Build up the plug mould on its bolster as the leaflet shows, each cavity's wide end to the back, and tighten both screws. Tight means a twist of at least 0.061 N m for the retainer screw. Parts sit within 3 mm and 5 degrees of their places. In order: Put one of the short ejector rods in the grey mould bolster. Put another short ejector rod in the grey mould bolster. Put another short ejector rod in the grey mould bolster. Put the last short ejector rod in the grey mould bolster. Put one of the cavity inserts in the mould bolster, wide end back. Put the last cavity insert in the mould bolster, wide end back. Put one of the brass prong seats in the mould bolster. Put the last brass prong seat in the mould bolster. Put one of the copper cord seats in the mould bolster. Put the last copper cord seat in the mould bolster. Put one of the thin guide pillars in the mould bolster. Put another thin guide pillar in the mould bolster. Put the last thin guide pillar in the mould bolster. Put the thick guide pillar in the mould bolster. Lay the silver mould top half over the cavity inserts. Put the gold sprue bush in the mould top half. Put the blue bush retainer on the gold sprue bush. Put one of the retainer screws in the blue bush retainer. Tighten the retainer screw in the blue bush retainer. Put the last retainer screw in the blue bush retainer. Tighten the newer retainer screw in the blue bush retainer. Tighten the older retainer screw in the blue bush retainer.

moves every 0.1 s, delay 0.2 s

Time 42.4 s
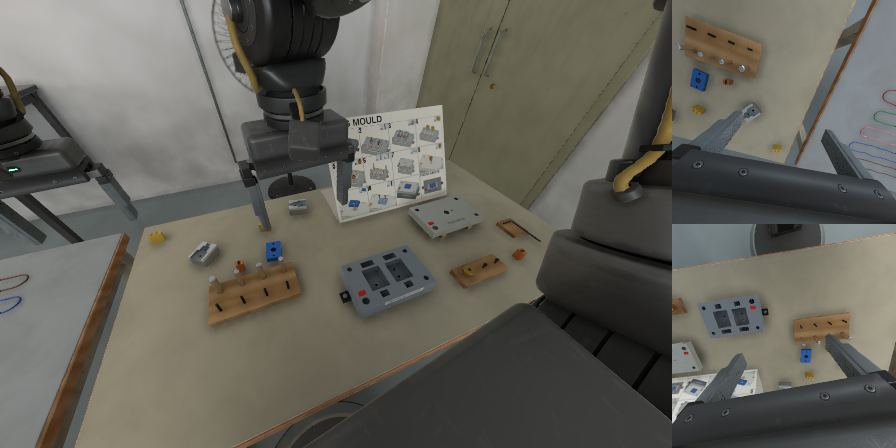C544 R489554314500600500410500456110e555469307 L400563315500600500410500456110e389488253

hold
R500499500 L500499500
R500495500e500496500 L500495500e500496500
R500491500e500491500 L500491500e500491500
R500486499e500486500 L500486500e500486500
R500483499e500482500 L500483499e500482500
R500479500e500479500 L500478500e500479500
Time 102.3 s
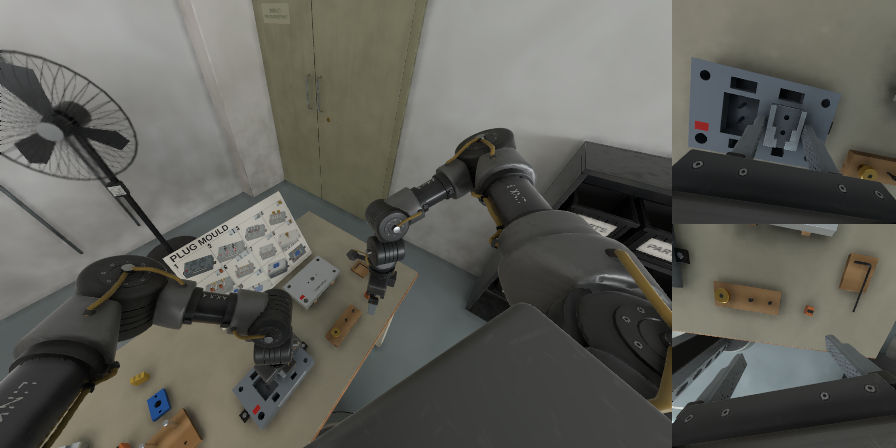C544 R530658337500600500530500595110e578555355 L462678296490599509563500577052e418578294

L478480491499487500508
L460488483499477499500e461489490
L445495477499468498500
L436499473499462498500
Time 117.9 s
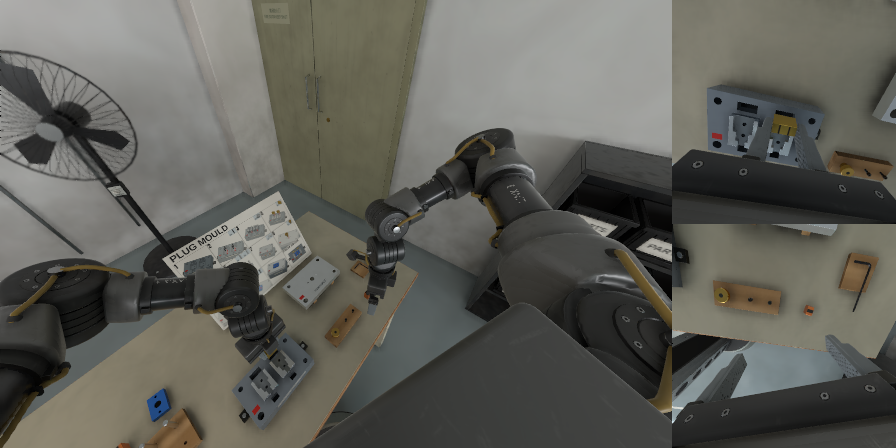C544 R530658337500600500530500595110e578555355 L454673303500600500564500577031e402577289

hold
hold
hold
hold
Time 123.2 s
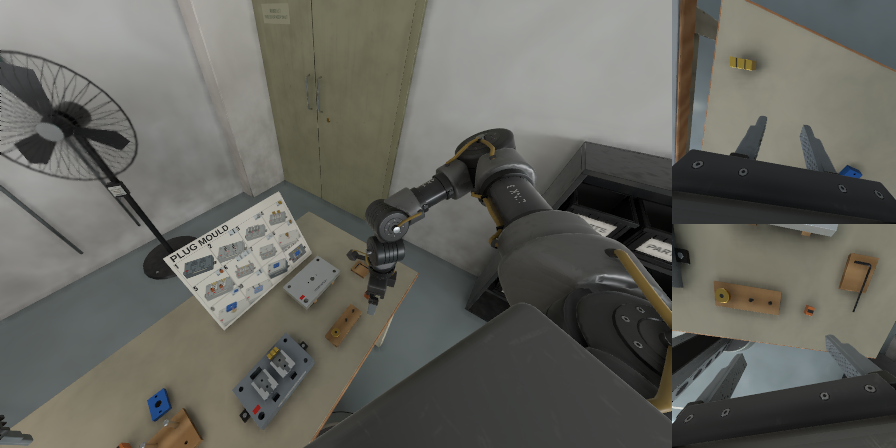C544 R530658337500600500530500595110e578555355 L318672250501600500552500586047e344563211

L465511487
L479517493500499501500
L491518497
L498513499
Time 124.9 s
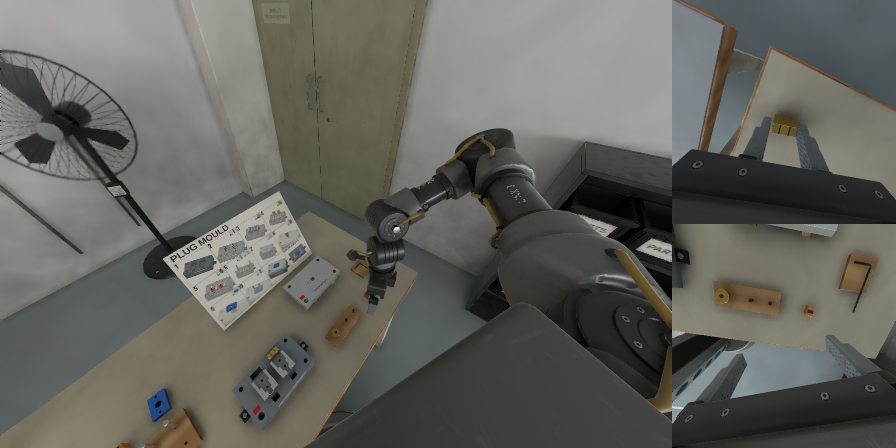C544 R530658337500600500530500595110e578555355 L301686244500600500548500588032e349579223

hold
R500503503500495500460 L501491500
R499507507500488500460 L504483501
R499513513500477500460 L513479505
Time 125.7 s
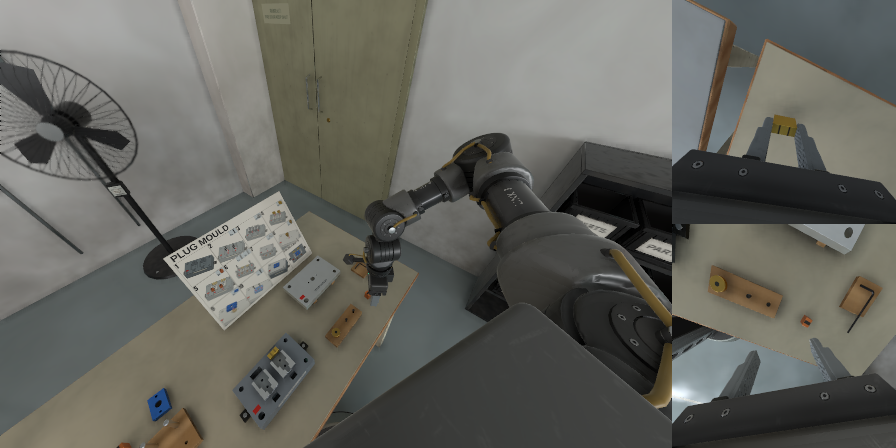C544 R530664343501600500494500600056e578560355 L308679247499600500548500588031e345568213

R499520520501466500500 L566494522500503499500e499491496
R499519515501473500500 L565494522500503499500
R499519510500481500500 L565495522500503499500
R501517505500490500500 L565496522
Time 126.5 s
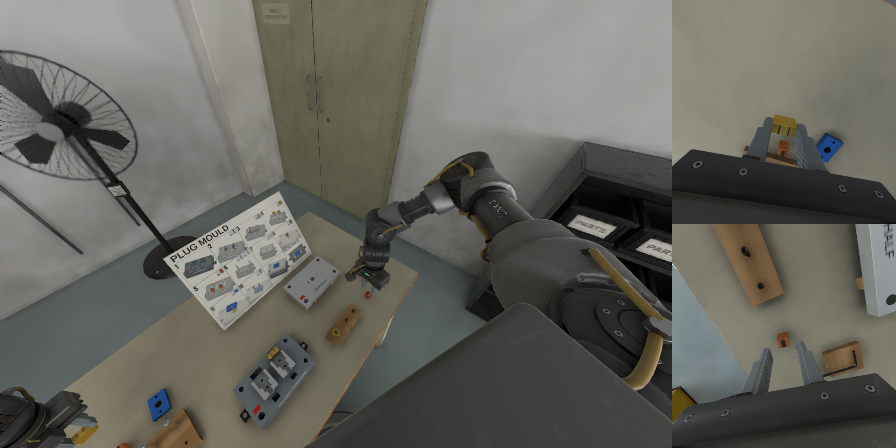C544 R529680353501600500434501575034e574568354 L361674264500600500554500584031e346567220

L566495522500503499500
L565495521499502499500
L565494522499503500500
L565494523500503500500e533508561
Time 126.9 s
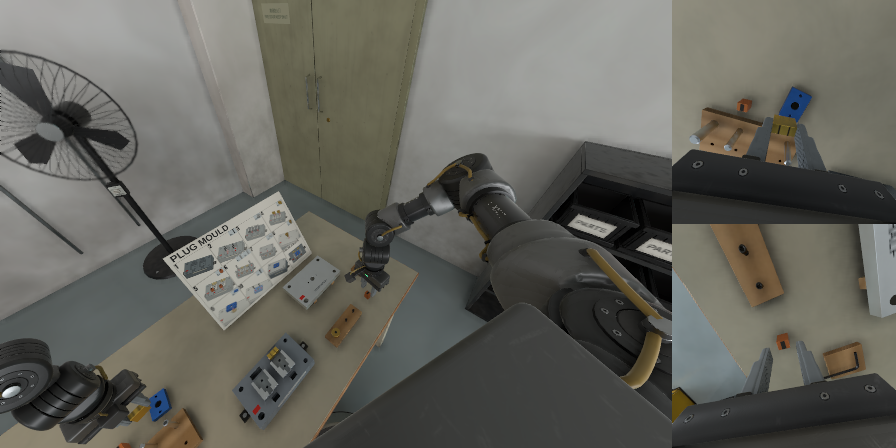C544 R529680353500600500434500575034e574568354 L388672273500600500558500582031e352570240

L565494523500503500500e538507560
L565494522500502500500e543505558
L565494521500502499500e548505554
L560495520500503499500e549502548
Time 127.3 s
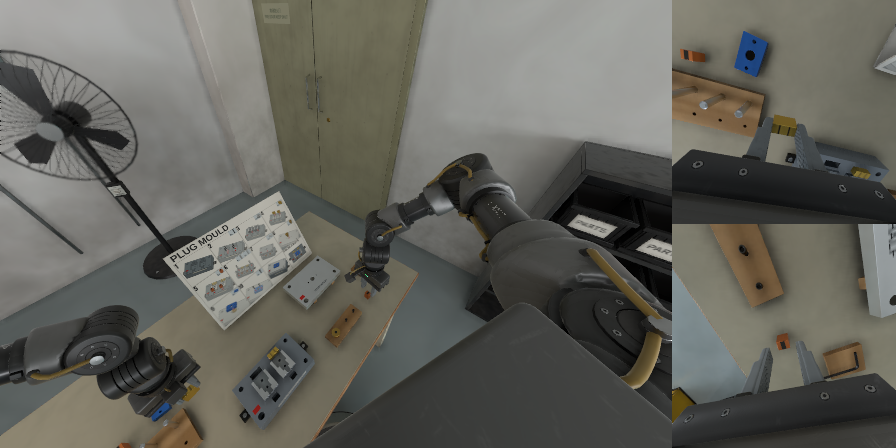C544 R529680353500600500434500575034e574568354 L415669282499600500561500579031e368573265

L552497517e549494543
L541505514500502500500e540497532
L527513509e528508517
L513517504e514514505
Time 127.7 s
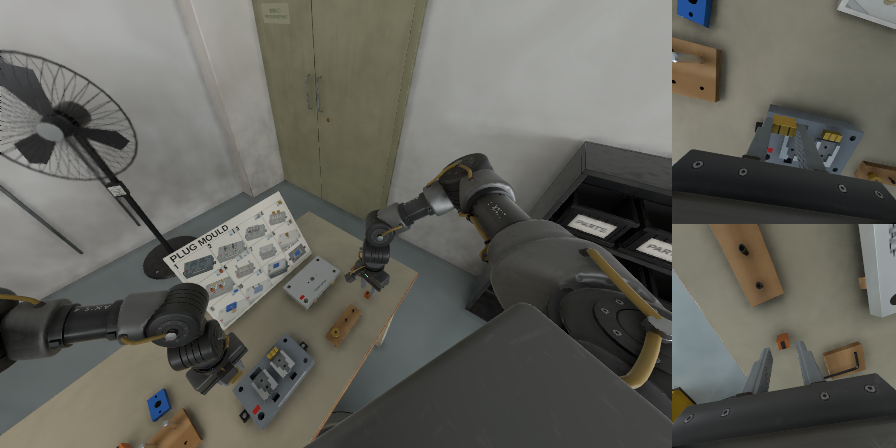C544 R529680353500600500434500575034e574568354 L439668290500600500563500578031e387573283

L503515501e505511500
L500509500
hold
L500500500
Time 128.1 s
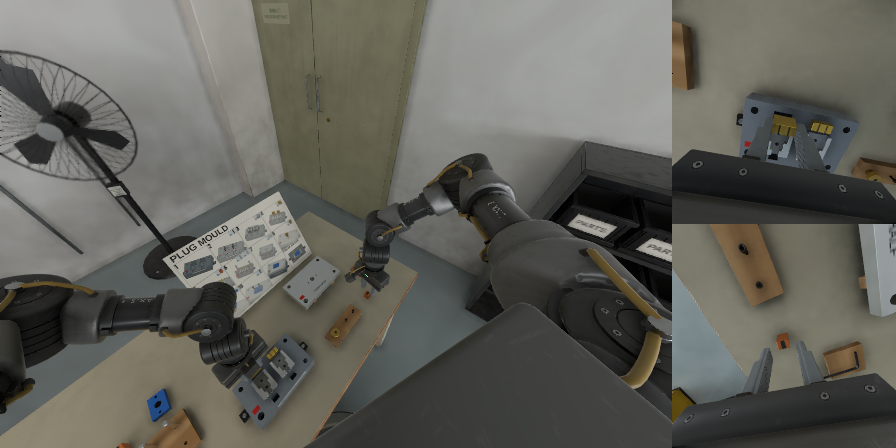C544 R529680353500600500434500575034e574568354 L444674291500600500564500577031e391577284

hold
hold
hold
hold
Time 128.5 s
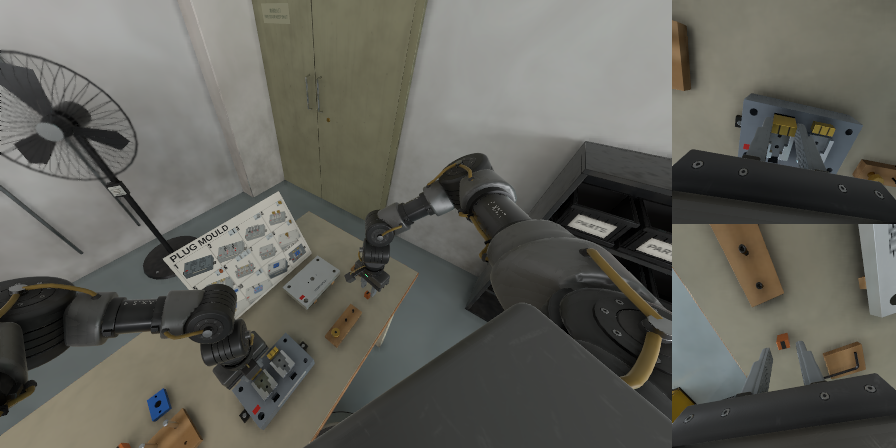C544 R529680353500600500434500575034e574568354 L444675291500600500564500577031e391577284

R500501500500499500500
R500503500
R500505499500499500500 L500501500
R500505499 L499503500
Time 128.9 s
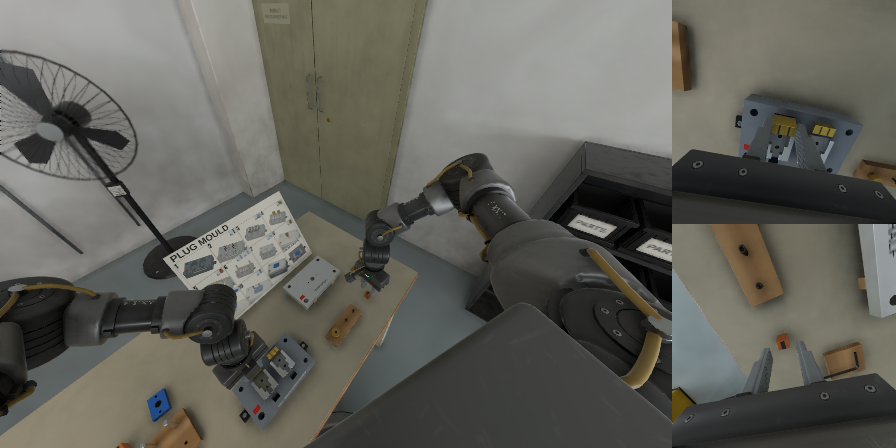C544 R529680353500600500434500575034e574569354 L444675291500600500564500577031e391577284

R500505499500499500500 L499504500
R500505499 L500504500
R501505500500499500500 L500505500501500500500
R501505500 L500505500
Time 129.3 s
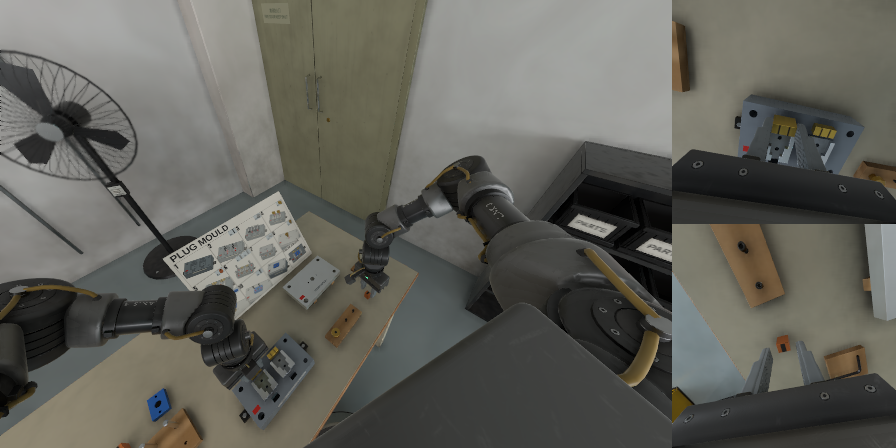C544 R529682353500600500433500574034e573570354 L444676291500600500564500577031e391578283

R500505500500499500500 L500505499
R500505499 L500504499
R500505499 L500504500
R500505499 L500504500
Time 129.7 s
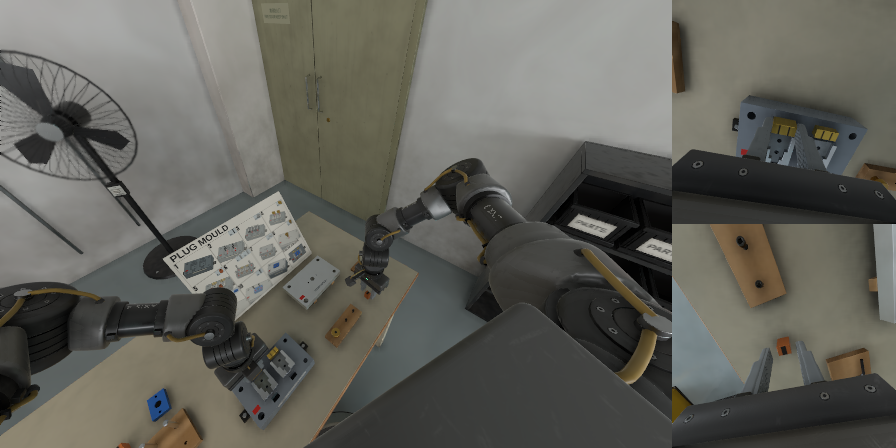C544 R529685353500600500432500573034e573572354 L444678291500600500564500577031e391580283

R500503500 L500504500
hold
R500500500
hold
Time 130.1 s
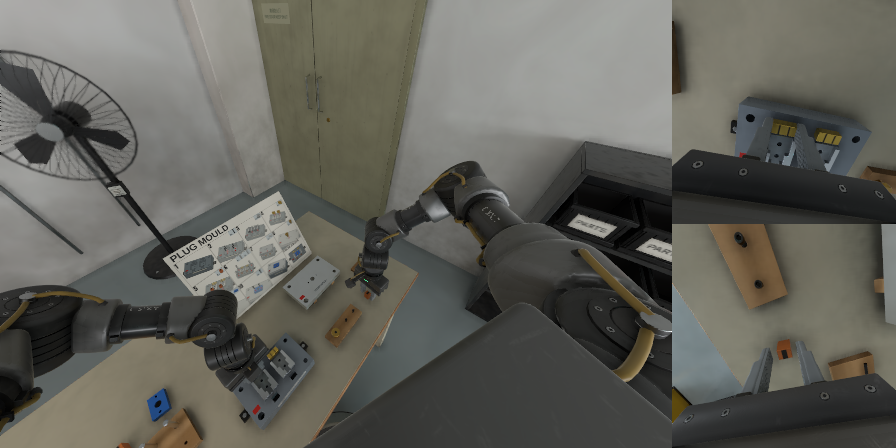C544 R529686353500600500432500573034e573573354 L444680291500600500564500577031e391581282

R500500500500499500466
hold
hold
hold
hold
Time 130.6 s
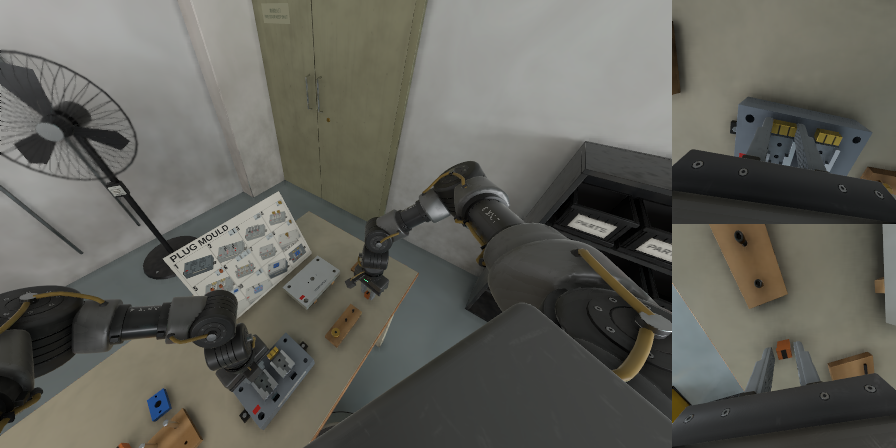C544 R529686353500600500431500573018e573573354 L444680291500600500564500577031e391581282

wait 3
L500500500500500500510
L500500500500500500508
hold
hold
R499495499 L500495499
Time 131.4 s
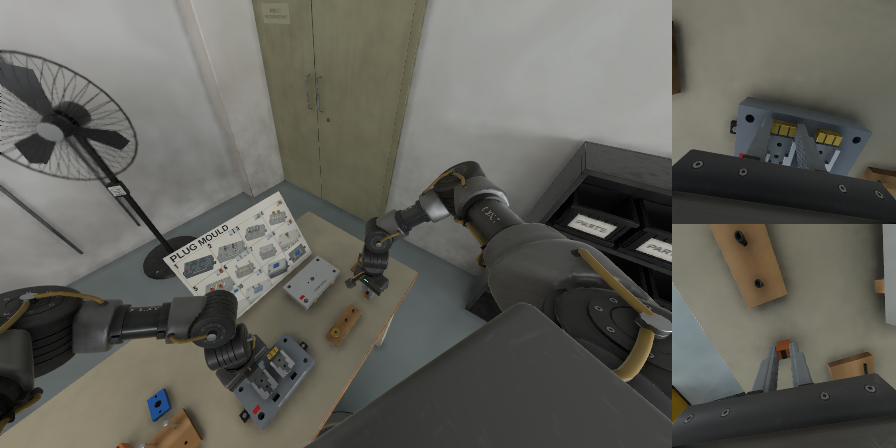C544 R529686353500600500431500573017e572573354 L444680291500600500564500577040e391581282

R499487499500501500500 L500485499
R495481495500504500500 L494479497
R488479486500509500500 L485478493
R477481475500516500500 L471483485500499500495
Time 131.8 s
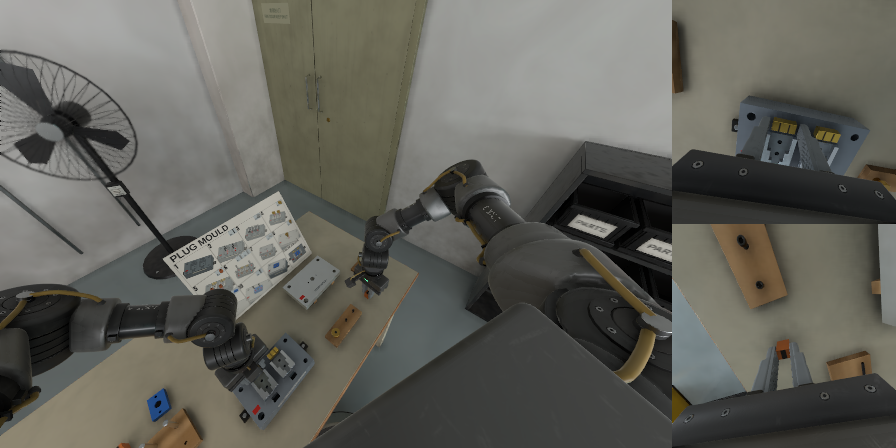C544 R529683353500600500432500573017e573570354 L444676291500600501564499577039e390578283

R466485464500523500500 L455491477
R459488455500528500500e459505503 L443497470499499500500e450489459
R456488451500530500500 L437499467499498500500e447488449
R455487451500531500500 L437498466500498500500e450488442
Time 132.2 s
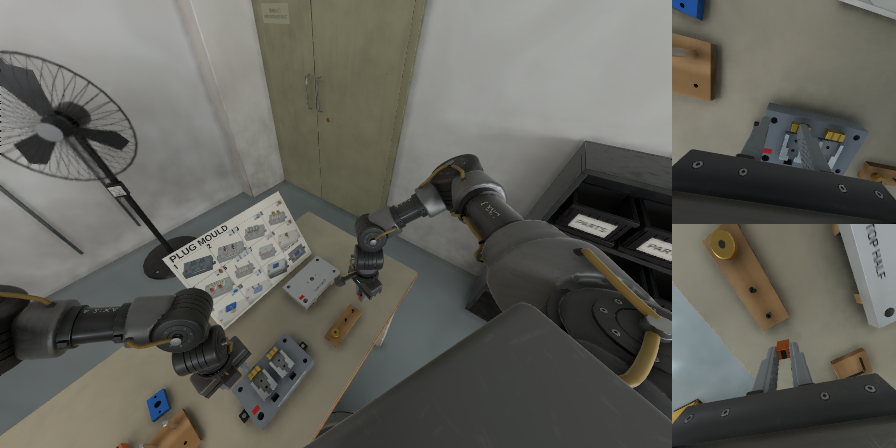C544 R518676341500600500453500588017e563570355 L430670284500600501563500578034e373573272

R456488451500532500500 L438498466500498500500
R456489451500532500500 L438497467500498500500
R457489451500531500500 L437498467500498500500
R456488451499532500500e430496480 L439500468500498500500
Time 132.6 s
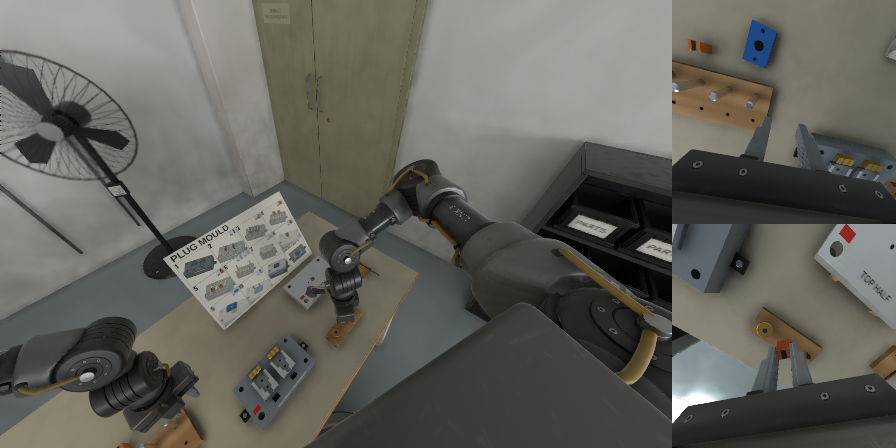C544 R500671321500600500496500600017e539574354 L404670271500600500561500579034e354568246

R455488451500532500500e429490475 L443501469500498500500e482488439
R459490455500529500500e437492472 L454508475
R465495461500525500500e446491471 L468519483500499501500
R474505471499520500500e461498475 L482525491
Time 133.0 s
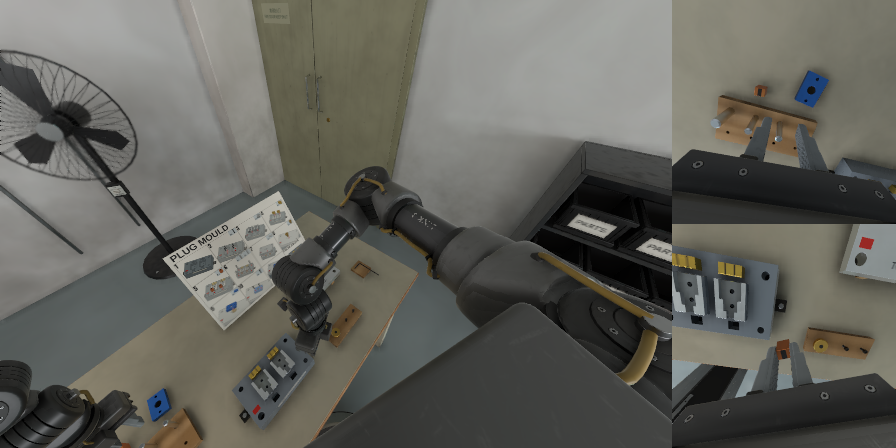C544 R481667301500600500540500592017e511572344 L379670258500600500559499581034e346564220

R482518481499514500500 L493522497
R491524490500508500500 L499514500
R496520496 L501506501
R499513499500501501500
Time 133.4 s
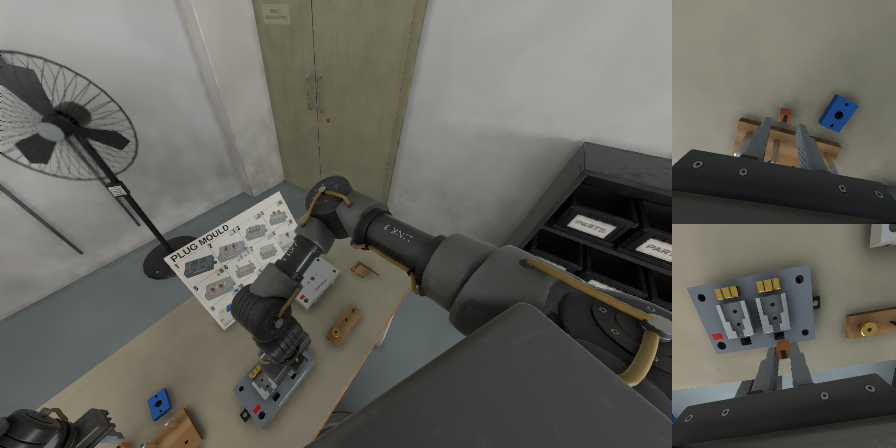C544 R471670290501600500561500579017e499575336 L372679255500600500558500581034e346568218

hold
R501501500
hold
hold
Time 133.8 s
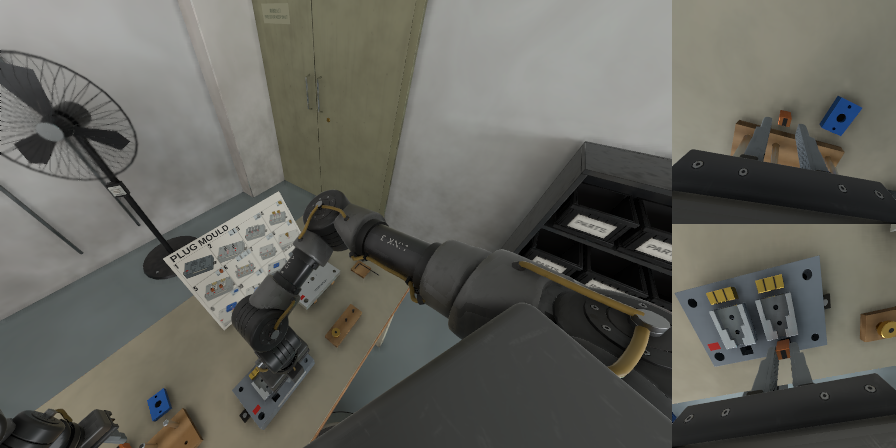C544 R470675290500600500563500578017e499578335 L372680255500600500558500581034e346568218

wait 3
L500501500
R500500501 L500503500
R500501502 L500504500500501499500
L501505500
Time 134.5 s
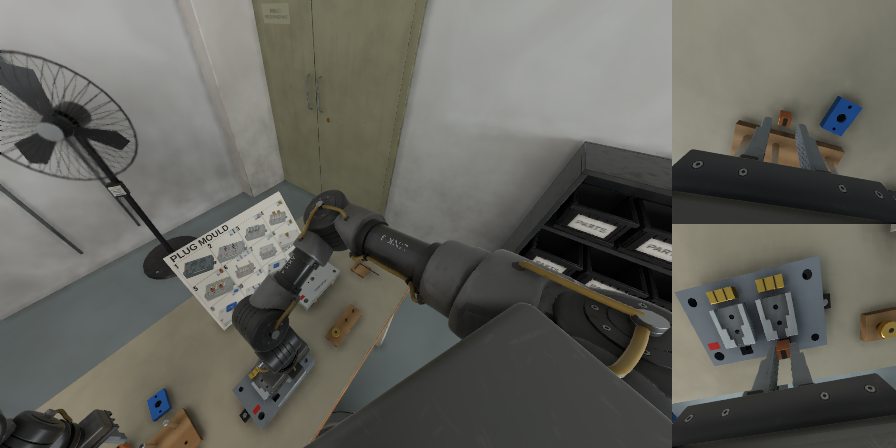C544 R470675290500600500563500578017e499578335 L372680255499600500558500581034e346569218

R501502500 L501505500500501500500
R501504499 L500505500
R501505500 L500505500500501500500
R500505500 L500505500
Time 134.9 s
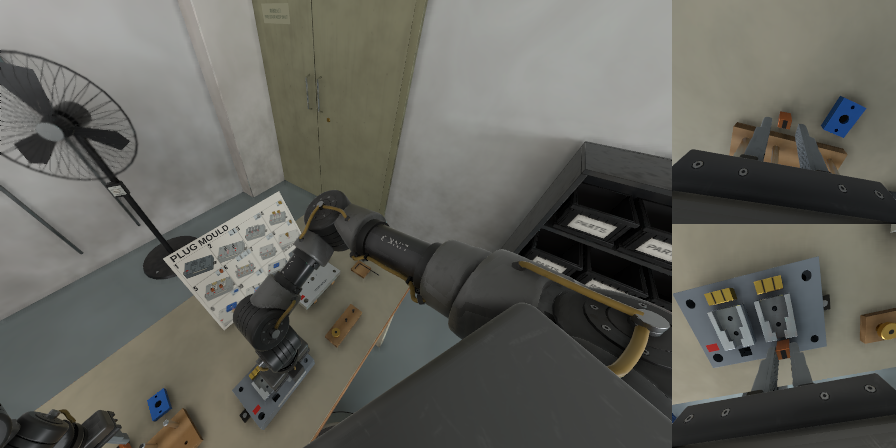C544 R470676290500600500563500578017e500579335 L372683255500600500559500580034e346570219

R500506500 L501505500500501500500
R500506500 L501505501
R500506500 L500505501
R500505500 L500504500
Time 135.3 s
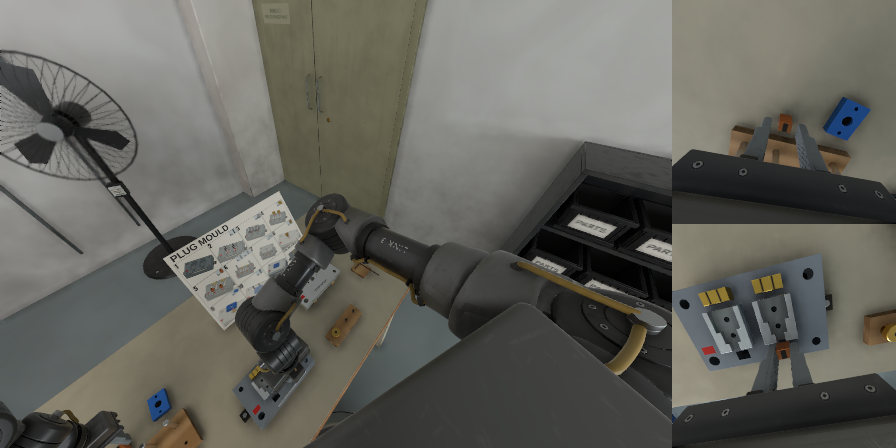C544 R470679290500600500563500578017e500581335 L372685255500600500560500580034e346571219

R500504500 L500503500
L500502500
hold
hold
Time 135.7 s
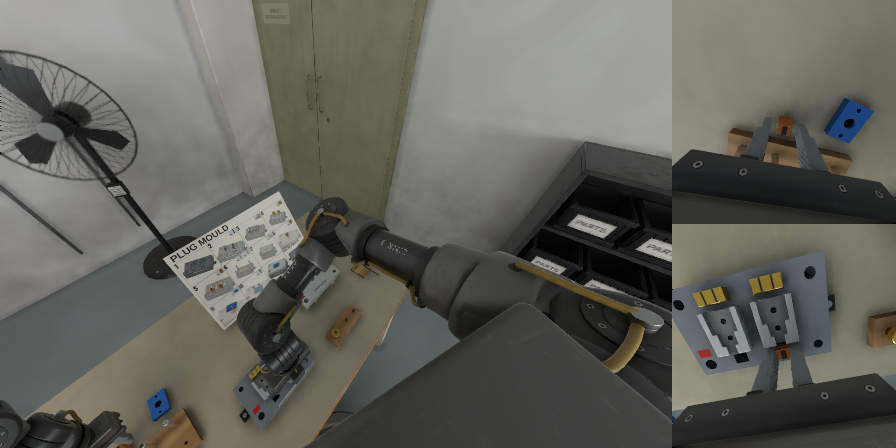C544 R470680290500600500563500578017e500582334 L372686255500600500560500580034e347572220

L501500500500500500466
hold
hold
hold
hold
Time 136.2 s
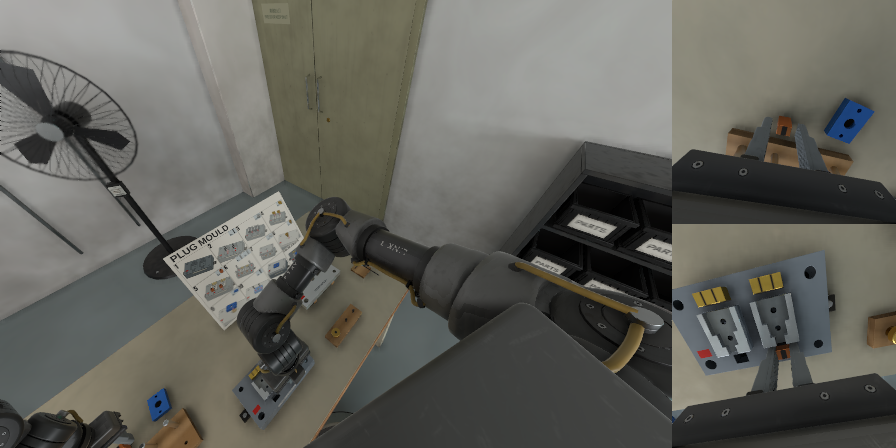C544 R470680290500600500563500578017e500582334 L372686255500600500560500580019e347572220

hold
hold
hold
R500500500500500500510
R500500500500500500508
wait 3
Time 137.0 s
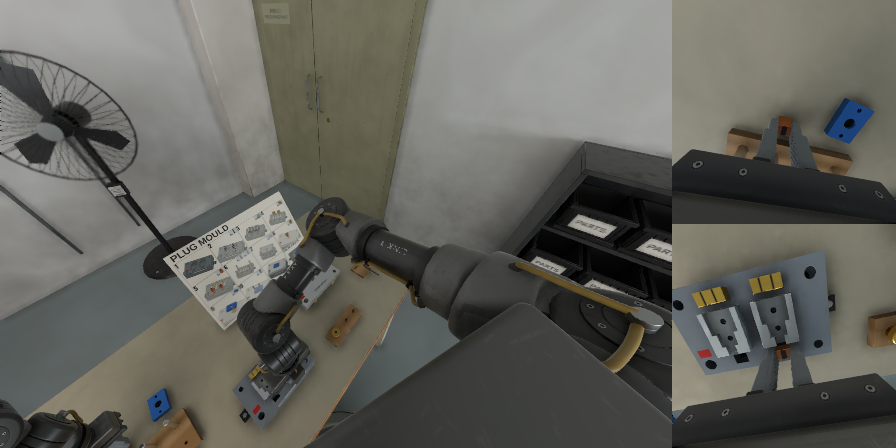C544 R470680290500600500563500578024e500582334 L372686255500600500560500580017e347572220

hold
R501495500 L500494500
R501486501 L500484499
R505478504 L502470500
R512475509 L507455502
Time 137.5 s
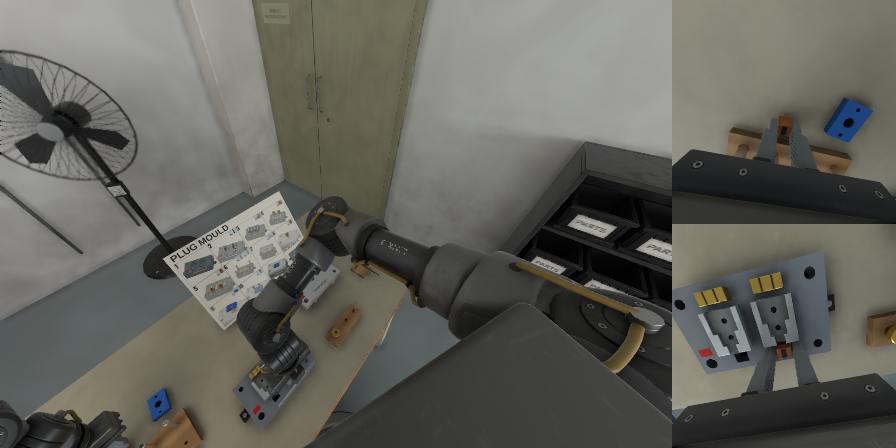C544 R471678290500600500563500578025e500580335 L372684255500600500560500580017e346571218

R525478519 L518453506e497476503
R539484531 L532463510e501484520
R549487540 L548478514499501500500e506494541
R554489544 L561491518e515504562
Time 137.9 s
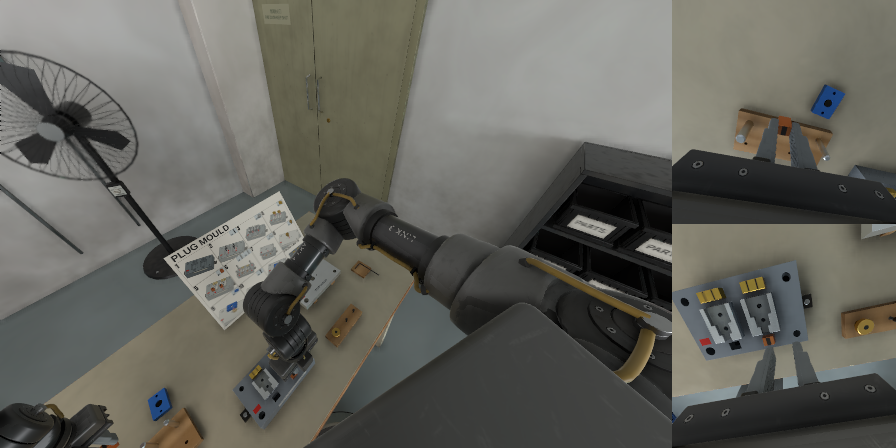C544 R480669298500600500563500578025e510573344 L379667257500600501560499580017e346562220

R555488544 L569500519499501500500
R554488543e572479523 L571503519
R553487542 L570502519500501500500
R554487542 L571502518
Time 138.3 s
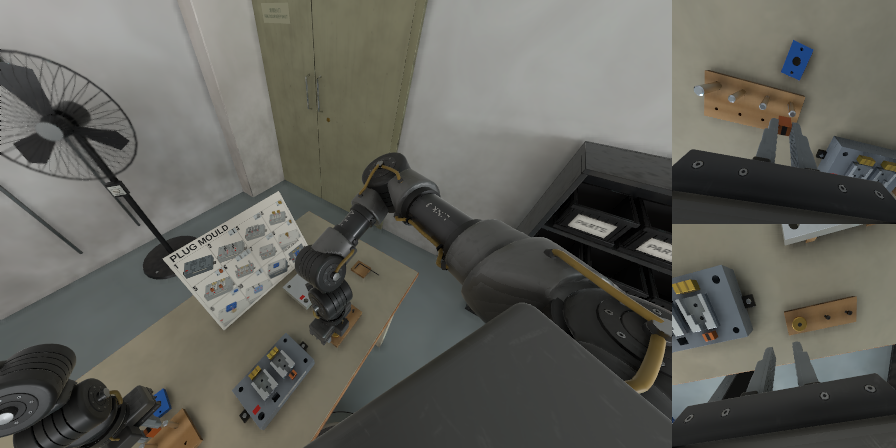C544 R502664315500600500563500578025e537565355 L406665264500600500561500579017e355566248

R551488539 L570502518500501499500
R546490536 L571502519e567510563
R535492528 L568502519500501500500
R523495519 L565502518
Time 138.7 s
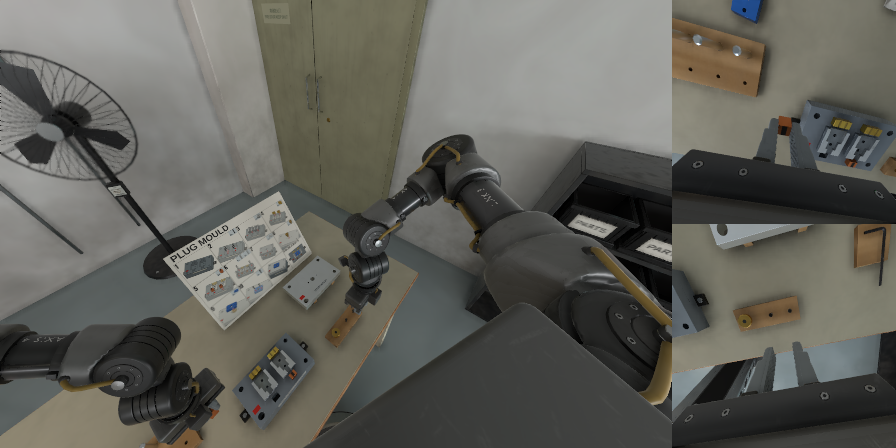C544 R523659331500600500563500578025e569558356 L435666271500600500562500578017e379572277

R512497509 L555506514
R504498503 L538513510
L522517506
L509518502
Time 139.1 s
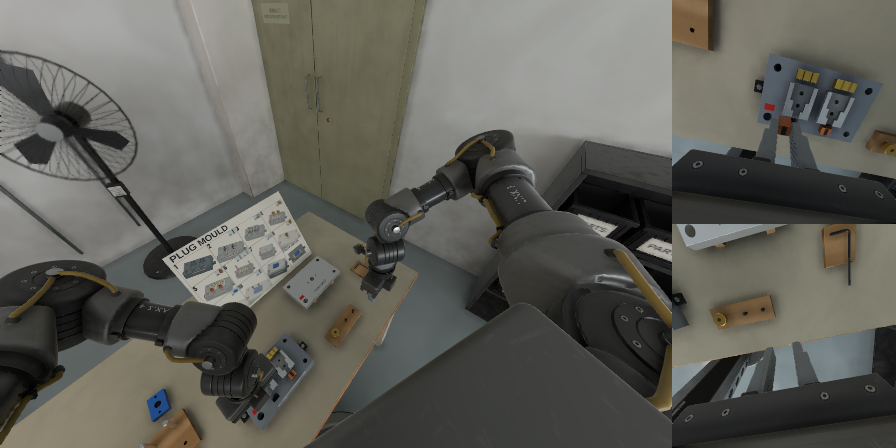C544 R530658336500600500563500578025e578556354 L457669277499600499563501578017e403577290

L502514500
L500507500
hold
hold
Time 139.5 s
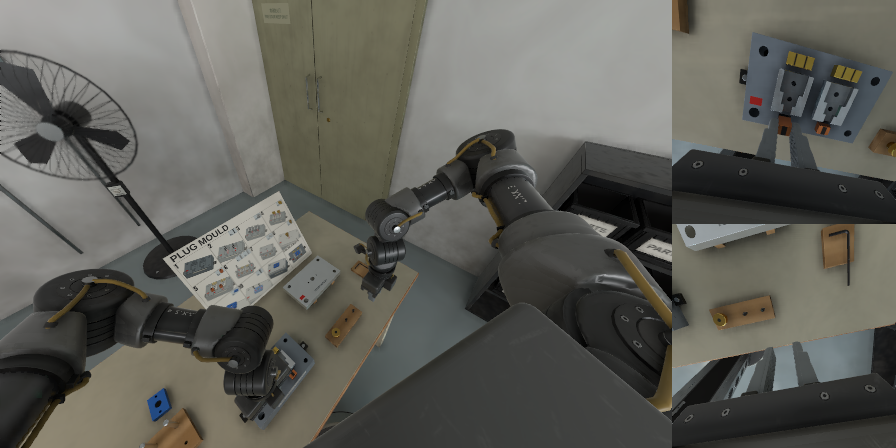C544 R530657336500600500563500578025e578556355 L461675278500600500563500578017e406582289

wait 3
R500500500
hold
hold
L500500500500501500500
L499501500500502500500
L499502499
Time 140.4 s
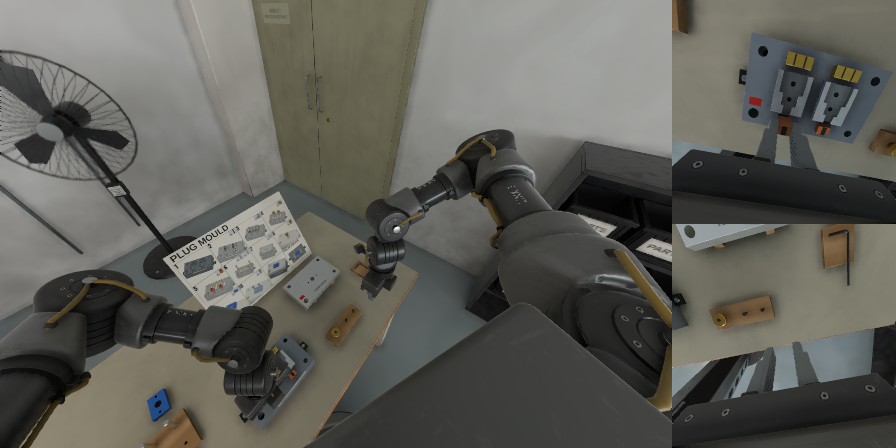C544 R530658337500600500563500578025e578556355 L460675278500600500563500578017e406582289

L500503499
L500504500
L500505500
L500505500
